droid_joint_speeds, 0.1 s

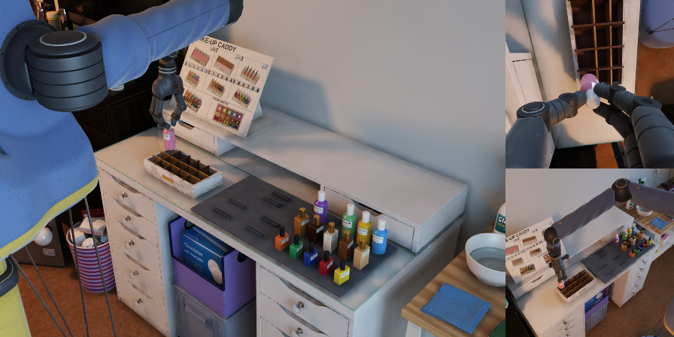R joints 90 -2 -113 71 -68 11 2, 801 183 178, -5 2 -100, -95 32 6, 8, tips 0 -16 176, 15 15 178, -15 15 178. Torso joints 832. Base. Camera -639 -1132 1136, 71 48 -51, 55 -83 -1

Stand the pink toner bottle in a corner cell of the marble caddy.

[-0.07, -0.02, -0.03, -0.07, 0.04, -0.03, -0.04, 1.00, 0.000, 0.000, 0.000, 0.000, 0.000, 0.000, 0.000, 0.000, 0.000, 0.000, 0.000, 0.000, 0.00]
